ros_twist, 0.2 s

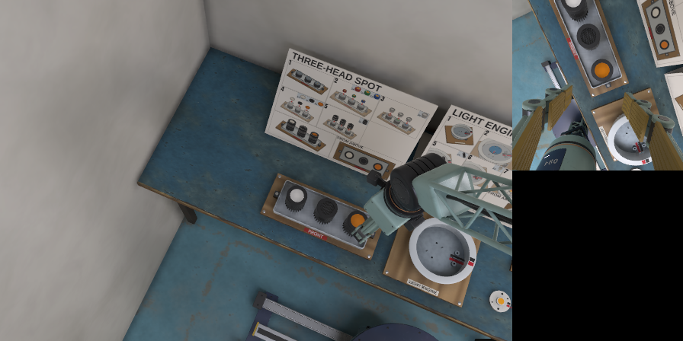R 398 -329 226, 0 0 -100, -50 -86 0, 92. Base. Camera 571 40 1412, 12 -30 -95, -92 -40 1

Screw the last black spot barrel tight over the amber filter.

finished: true
